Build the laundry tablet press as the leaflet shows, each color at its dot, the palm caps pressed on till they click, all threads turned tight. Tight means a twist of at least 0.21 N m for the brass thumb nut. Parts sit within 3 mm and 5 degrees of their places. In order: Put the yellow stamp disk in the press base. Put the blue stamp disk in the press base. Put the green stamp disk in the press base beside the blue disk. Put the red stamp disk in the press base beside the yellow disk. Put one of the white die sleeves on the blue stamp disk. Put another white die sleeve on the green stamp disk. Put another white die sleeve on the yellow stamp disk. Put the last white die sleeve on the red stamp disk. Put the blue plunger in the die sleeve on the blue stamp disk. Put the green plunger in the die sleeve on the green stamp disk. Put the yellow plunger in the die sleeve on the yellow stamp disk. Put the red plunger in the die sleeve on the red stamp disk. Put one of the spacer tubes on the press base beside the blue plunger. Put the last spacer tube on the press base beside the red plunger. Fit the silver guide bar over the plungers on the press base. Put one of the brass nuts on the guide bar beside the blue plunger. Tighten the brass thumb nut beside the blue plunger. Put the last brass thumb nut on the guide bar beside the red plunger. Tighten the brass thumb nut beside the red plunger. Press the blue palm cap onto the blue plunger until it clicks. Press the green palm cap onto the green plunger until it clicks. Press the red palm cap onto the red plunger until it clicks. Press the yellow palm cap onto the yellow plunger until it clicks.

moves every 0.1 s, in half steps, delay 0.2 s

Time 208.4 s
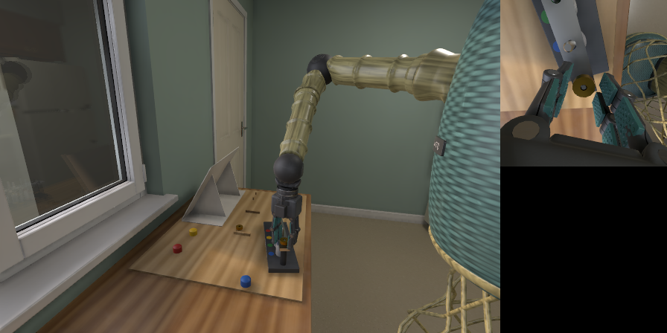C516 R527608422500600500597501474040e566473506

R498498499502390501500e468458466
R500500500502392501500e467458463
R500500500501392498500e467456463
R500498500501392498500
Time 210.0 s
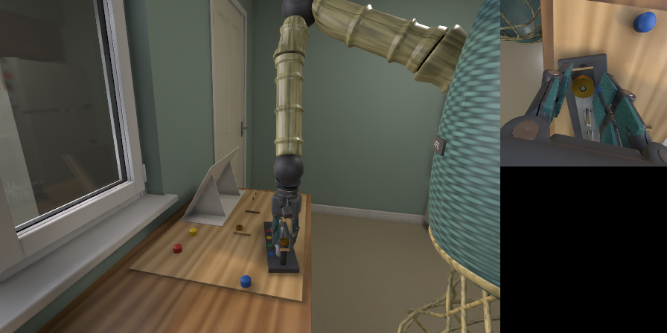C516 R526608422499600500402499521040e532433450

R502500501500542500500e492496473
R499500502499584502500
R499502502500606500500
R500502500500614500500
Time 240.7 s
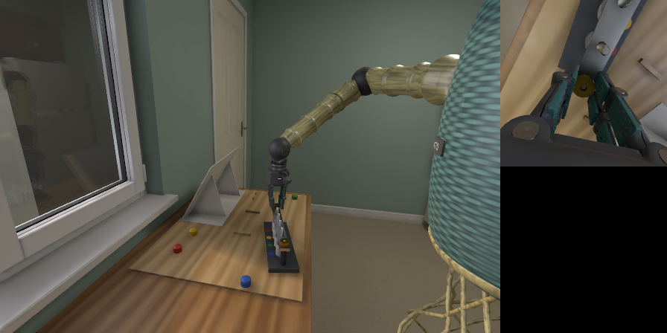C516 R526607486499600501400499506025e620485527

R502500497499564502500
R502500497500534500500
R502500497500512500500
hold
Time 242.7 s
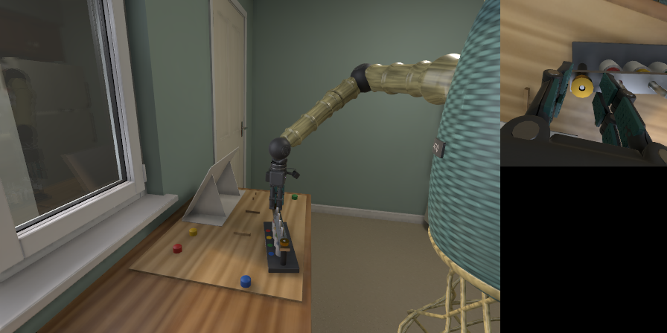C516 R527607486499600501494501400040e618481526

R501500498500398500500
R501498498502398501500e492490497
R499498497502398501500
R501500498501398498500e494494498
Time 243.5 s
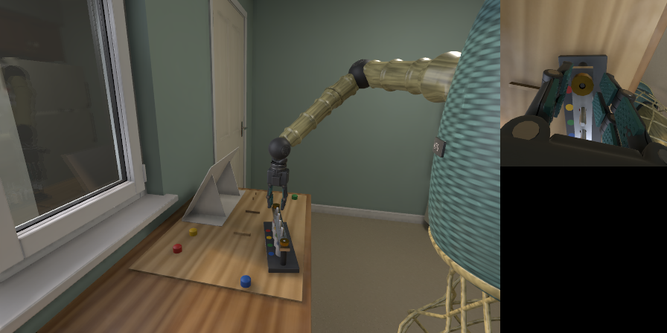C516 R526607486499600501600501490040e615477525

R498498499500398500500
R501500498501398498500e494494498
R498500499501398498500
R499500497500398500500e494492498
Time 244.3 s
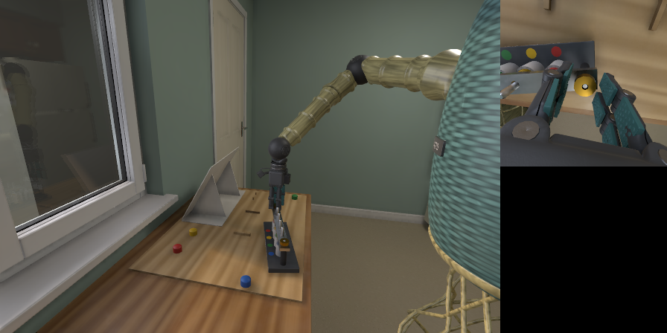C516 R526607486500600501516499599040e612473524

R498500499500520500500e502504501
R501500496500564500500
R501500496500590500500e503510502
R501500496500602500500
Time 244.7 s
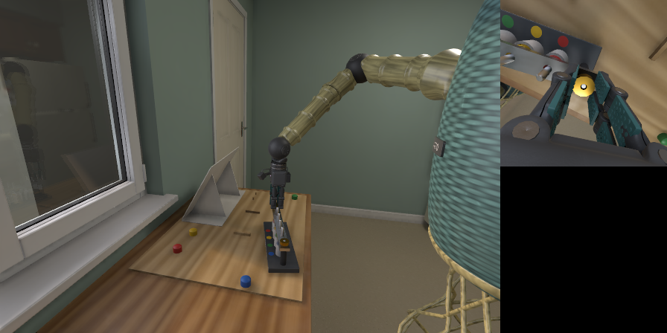C516 R526606486499600501505499600025e612473524

R501500496500604500500e509512504
R501500496499606502500
R502500497499606502500e512514504
R502500497500604500500
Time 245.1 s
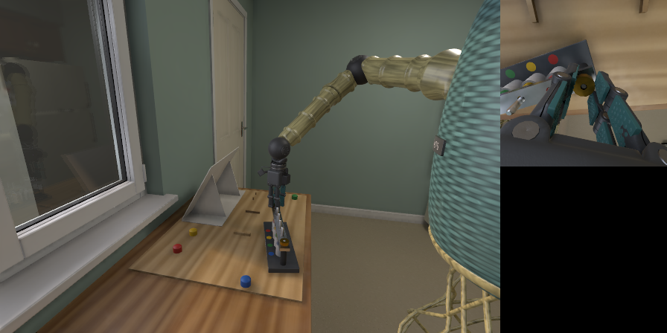C516 R526607486500600501571500571025e614475525

R501500496499604502500e506512502
R501500496499604502500
R502500497499604502500e512514504
R502500497497604501500
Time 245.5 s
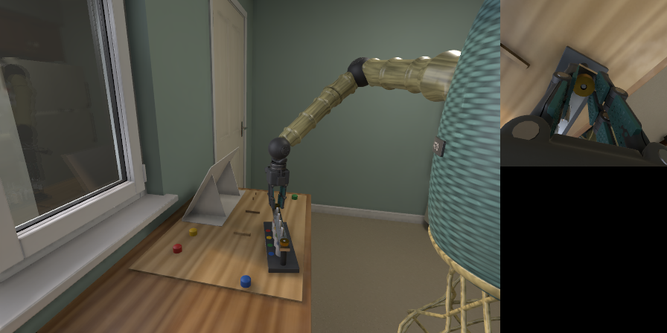C516 R526607486499600502600501493025e615477525

R502500497499604502500e512516504
R502500497499606502500
R502500497499604502500
R502500497500604500500e508508503
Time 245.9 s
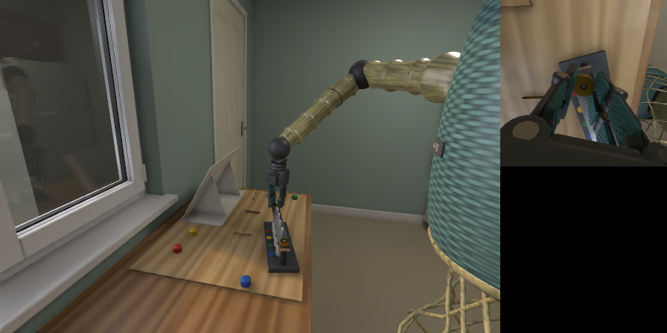C516 R526607486499600501574501433025e617479526

R502500497498604499500
R502500497498606499500e506516502
R502500497500604500500
R502500497499604502500
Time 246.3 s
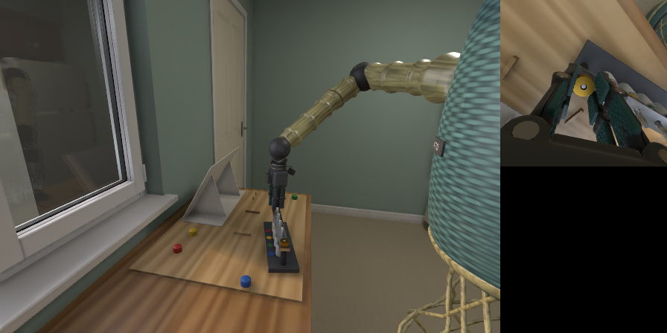C516 R526607486499600501507501400025e618481526

R502500497497604501500e511512502
R502500497497606501500
R502500497497606501500e511514502
R502500497498604499500
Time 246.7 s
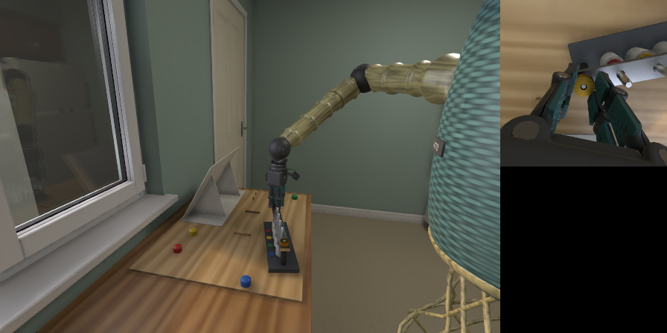C516 R526607486499600501437500423025e619483526

R502500497499604502500e511512502
R502500497499604502500
R502500497497604501500e504510501
R502500497497598501500e509512501
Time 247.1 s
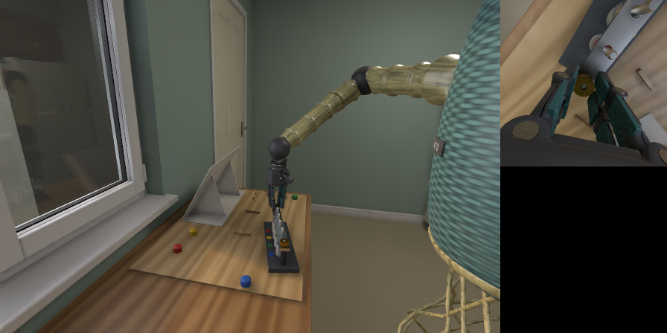C516 R526607486499600501401499488025e620485527

R501500496500588500500
R502500497500568500500
R502500497500538500500
hold
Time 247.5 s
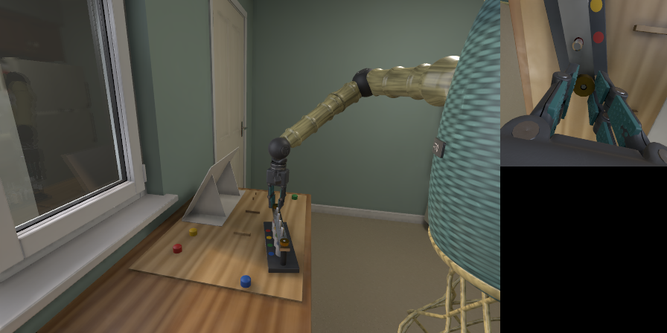C516 R526607486500600501414499552025e621486527

hold
R501498498500500500500
hold
hold
hold
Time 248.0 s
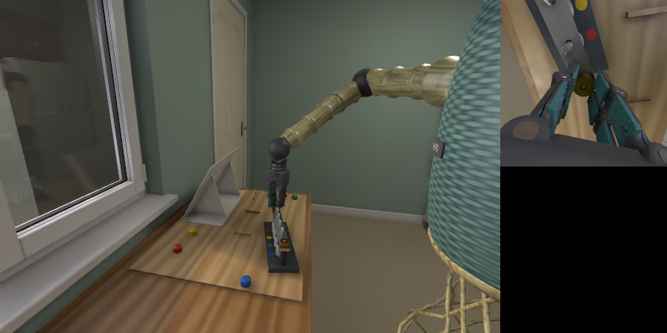C516 R526607486499600501420499560025e621486527

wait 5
R501500498500474500515
R502500497500444500500
R501500496500420500500e500496500
R499500497500406500500
R500500500500400500500
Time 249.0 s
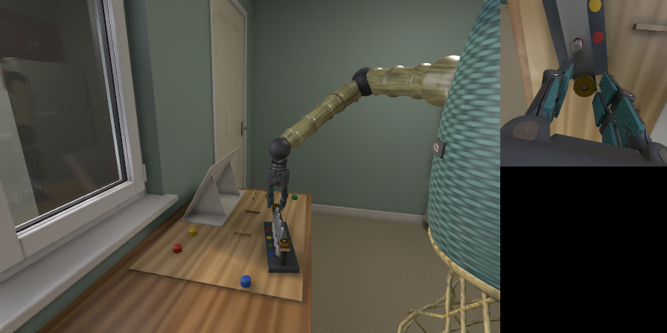C516 R527607486499600501404499528040e621485527

R498498499501398498500e491490499
R499498497501398498500
R499500497500398500500e496490499
R500500500500400500500
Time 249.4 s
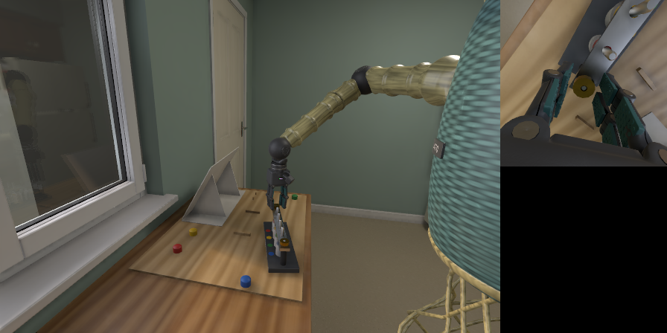C516 R527607486499600501411500454040e619483526

R500500500501400498500e496494499
R498498499503398499500
R499498497500398500500
R501498498500398500500e498490499
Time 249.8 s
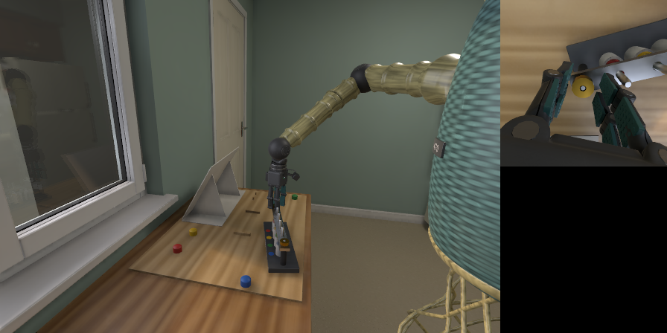C516 R527607486499600501476501403040e618482526

R501500498501398498500
R500498500500398500500e494492498
R497498501500398500500e494496498
R501500498500398500500
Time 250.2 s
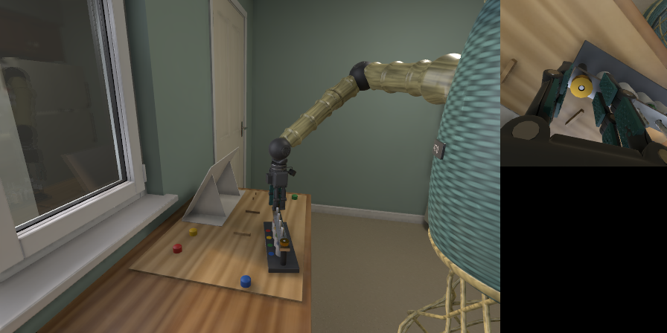C516 R527607486499600501541501409040e616479526

R501500498502398501500e492490497
R499498497502400501500e492492497
R501500498501400498500e494494498
R500498500501398498500
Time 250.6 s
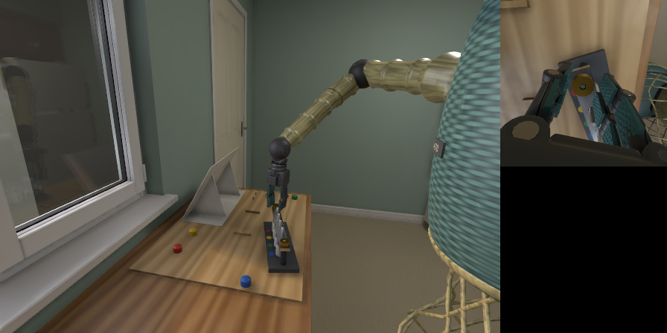C516 R527607486499600501593501462040e615477525

R500498500500398500500e492490497
R499498497500398500500e494494498
R501500498500398500500
R500500500500400500500e491492496
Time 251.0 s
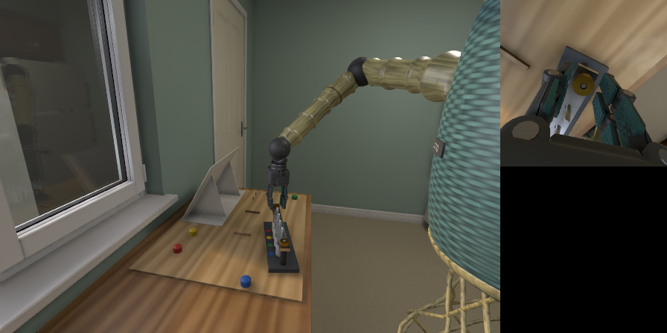C516 R527607486499600501593500537040e614475525

R498500499502398501500e497494498
R498498499502398501500
R501498498501398498500e494492498
R501498498501408498500
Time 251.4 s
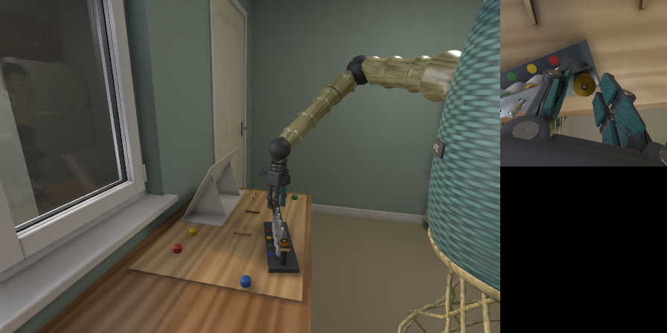C516 R527607486499600501543500590040e612473524

R498500499500422500460
R498500499500464500500
R500500500500522500500e502506501
R502500497500566500500
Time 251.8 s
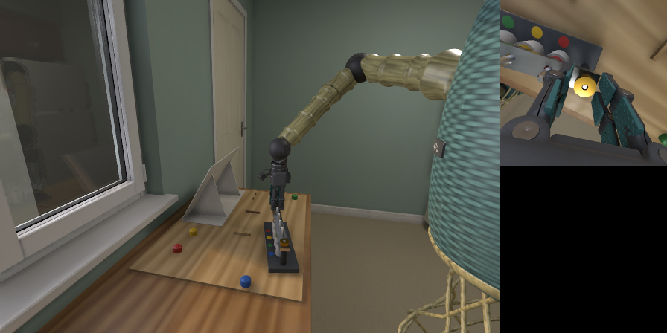C516 R526607486499600501492499600025e611472524

R502500497500590500500e508512503
R502500497500600500500
R502500497500604500500e509512504
R502500497499604502500
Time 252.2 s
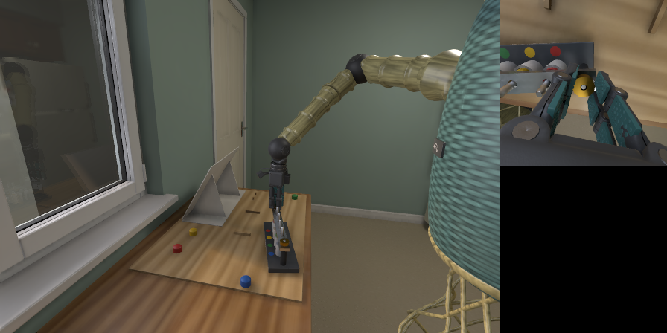C516 R526607486499600501556499583025e612473524

R502500497499604502500e508512503
R502500497498604499500
R502500497497604501500e512512504
R502500497499604502500
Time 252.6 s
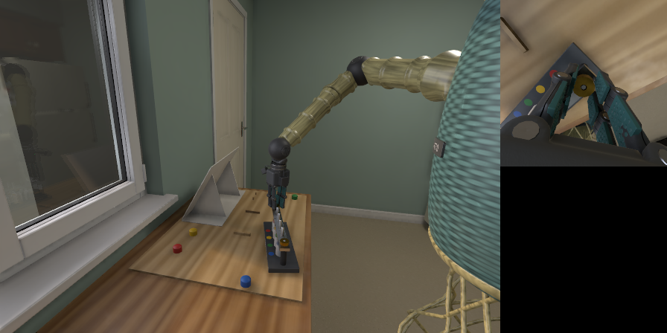C516 R526607486499600501595500530025e613475525

R502500497499604502500e508512503
R502500497499604502500e514514505
R502500497499604502500
R502500497499604502500e512510504
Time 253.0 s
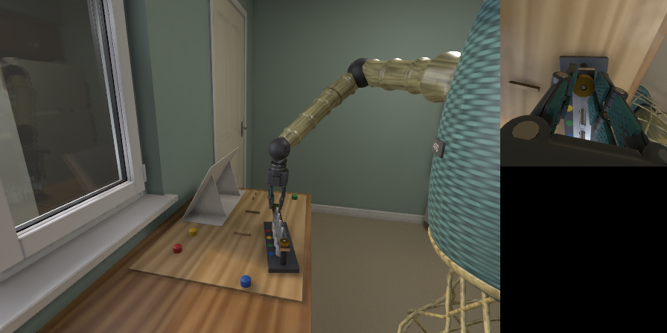C516 R526607486499600501590501457025e615477525

R502500497499604502500
R502500497500606500500e508514503
R502500497500604500500
R502500497499604502500e511514502
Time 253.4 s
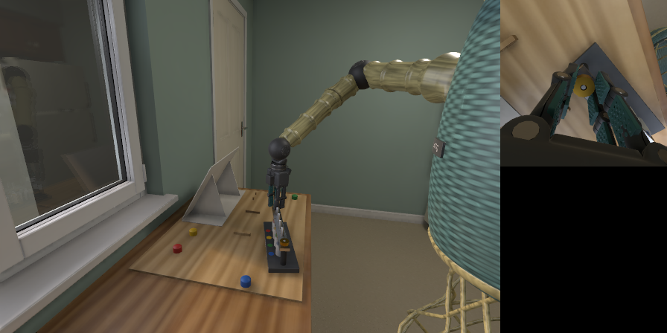C516 R526607486499600501535501406025e616479526

R502500497499602502500
R502500497497604501500e511512502
R502500497498604499500
R502500497498604499500e508510503
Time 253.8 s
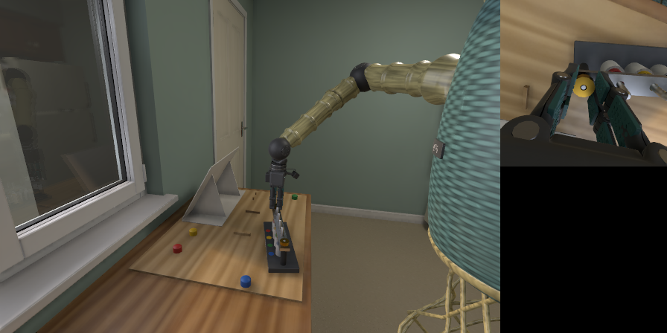C516 R526607486499600501461501408025e618481526

R502500497499604502500
R502500497499604502500e511514502
R502500497497602501500
R502500497497604501500e511512502
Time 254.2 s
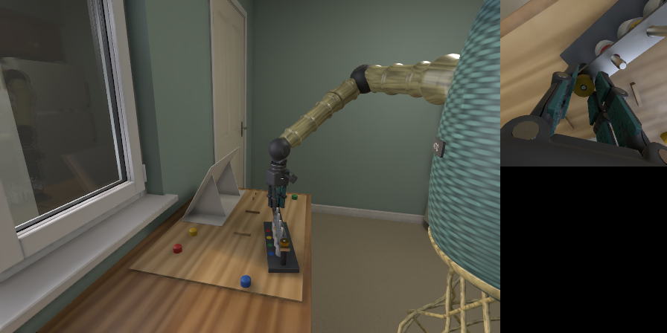C516 R526607486499600502408500461025e619483526

R502500497499604502500
R502500497499598502500e511512502
R502500497499586502500
R502500497499566502500
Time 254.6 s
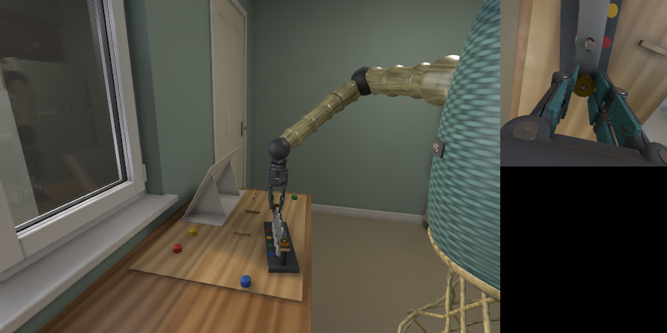C516 R526607486500600501406499533025e620485527

R502500497499536502500
hold
hold
R501498498500500500500
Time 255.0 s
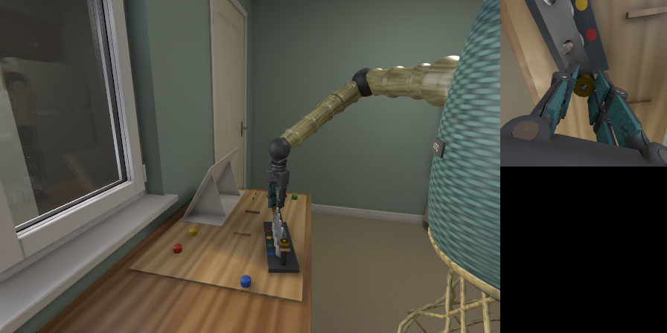C516 R526607486499600501420499560025e621486527

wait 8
R501498498500474500515
R502500497500444500500
R501500496500420500500e496492499
R499498497500404500500
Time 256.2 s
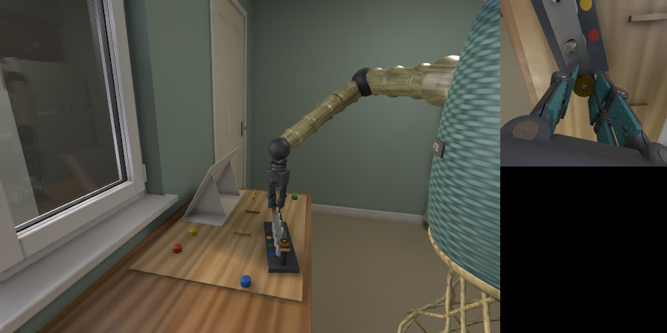C516 R527607486499600501410499543039e620485527

R498498499501398498500e496496499
R500500500503398499500
R501500498500398500500
R498498499500398500500e494490498
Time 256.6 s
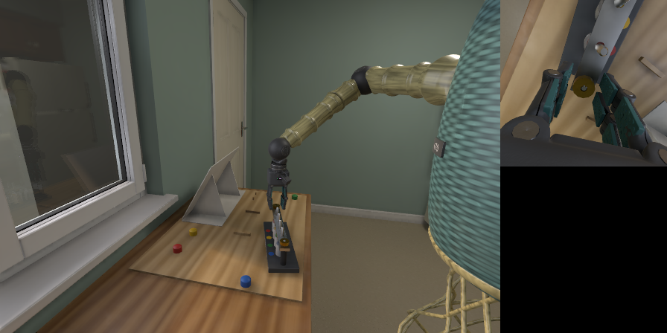C516 R527608486499600501407500463040e619484527

R498498499501398498500
R501500498501398498500e496492499
R498498499500398500500
R501500498500398500500
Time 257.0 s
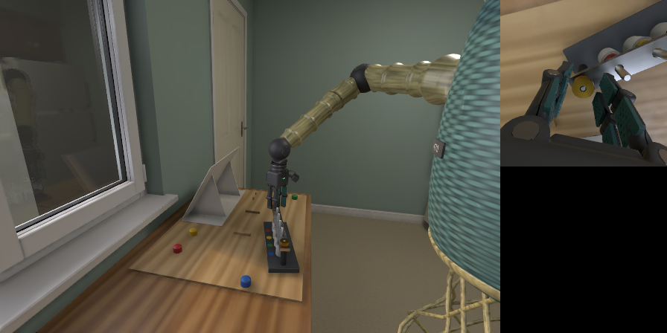C516 R527607486500600501449501414040e618482526

R500498500500400500500e492492497
R499498497500398500500
R498498499502398501500e492494497
R500500500503398499500
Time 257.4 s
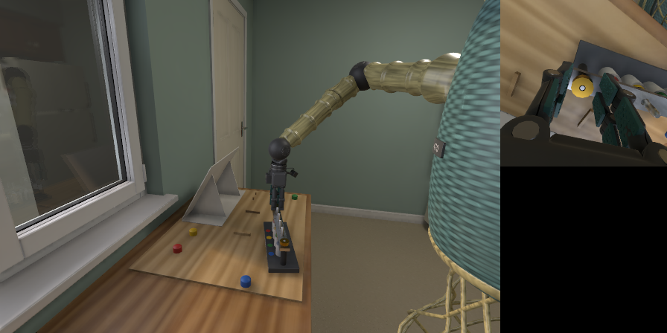C516 R527607486499600500523500403040e616479526

R501500498501398498500e496492499
R499498497500398500500
R501500498500398500500e498492499
R500500500501398498500
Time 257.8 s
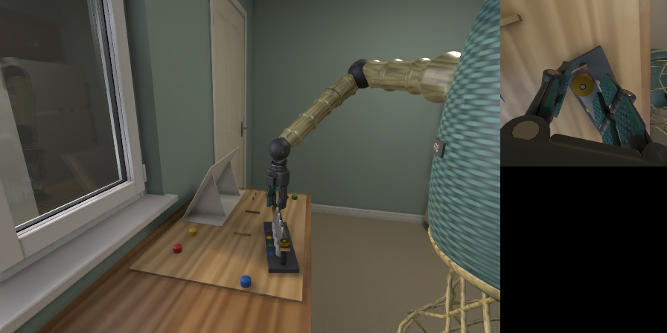C516 R527607486499600501584501445040e615477525

R498498499501400498500e496492499
R498498499500400500500
R501500498500398500500e492492497
R501500498500398500500
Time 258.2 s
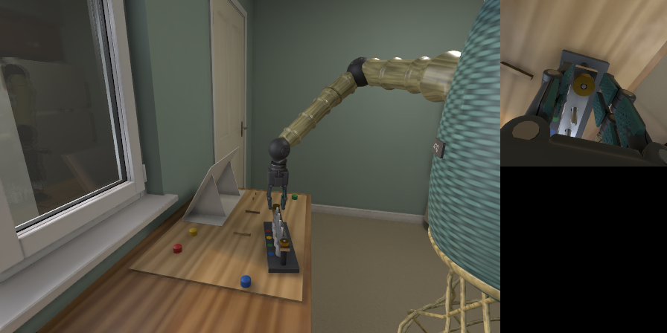C516 R527607486499600501598500518040e613475525

R501498498500398500500e497492498
R498498499502398501500
R500500500502398501500e492494497
R500498500501398498500e494494498
